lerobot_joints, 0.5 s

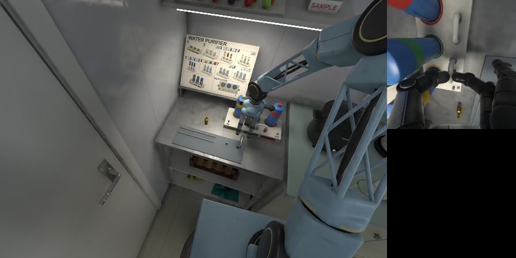R joints 11 39 25 114 -43 26 -129, 701 90 905, 18 -1 -98, -98 9 -18, 4, tips 0 -16 159, 30 99 174, 0 11 161, -30 100 174. Torso joints 532. Base. Camera 11 222 1674, 57 15 -81, 25 -97 0
{"j1.pos": 11.1, "j2.pos": 38.5, "j3.pos": 25.2, "j4.pos": 113.6, "j5.pos": -42.8, "j6.pos": 26.4, "j7.pos": -129.2, "grip.pos": 2, "thumb_x.pos": 0.0, "thumb_y.pos": -16.0, "thumb_z.pos": 158.7, "index_x.pos": 30.3, "index_y.pos": 99.5, "index_z.pos": 173.9, "middle_x.pos": 0.0, "middle_y.pos": 10.9, "middle_z.pos": 160.6, "ring_x.pos": -30.3, "ring_y.pos": 100.3, "ring_z.pos": 173.9, "t1.pos": 531.9, "forward.pos": 0.0, "left.pos": 0.0, "turn_left.pos": 0.0}

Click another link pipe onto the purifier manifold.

{"j1.pos": 7.9, "j2.pos": 38.6, "j3.pos": 22.1, "j4.pos": 114.6, "j5.pos": -45.4, "j6.pos": 23.8, "j7.pos": -125.6, "grip.pos": 0, "thumb_x.pos": 0.0, "thumb_y.pos": 2.5, "thumb_z.pos": 146.2, "index_x.pos": 30.3, "index_y.pos": 96.1, "index_z.pos": 175.3, "middle_x.pos": 0.0, "middle_y.pos": -18.6, "middle_z.pos": 138.1, "ring_x.pos": -30.3, "ring_y.pos": 96.0, "ring_z.pos": 175.4, "t1.pos": 531.9, "forward.pos": -0.1, "left.pos": 0.0, "turn_left.pos": 0.0}
